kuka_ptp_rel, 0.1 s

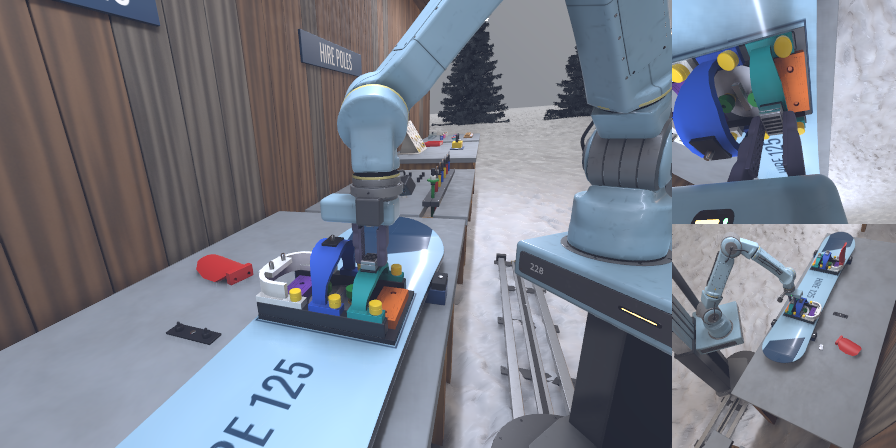R joints -22 35 -28 108 10 49 -83, 544 12 134, 1 0 -100, -77 63 -1, 21. Torso joints 568. Base. Camera 715 425 325, -25 -92 -30, -96 28 -7

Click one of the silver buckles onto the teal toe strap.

PTP_REL {A1 0.28, A2 0.50, A3 0.32, A4 -0.02, A5 0.41, A6 -0.52, A7 -0.05}
GRIP(12.6)
